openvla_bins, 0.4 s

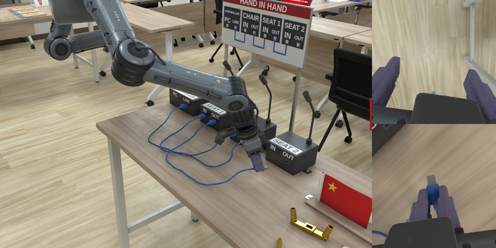R 228 130 1190, 34 82 47, 12 46 -88, 16. L -287 -281 1902, 17 84 51, 36 43 -83, 94. Camera 740, 0 -89 -46

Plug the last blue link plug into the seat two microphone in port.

140 112 173 128 66 95 0 128 128 128 128 128 128 255
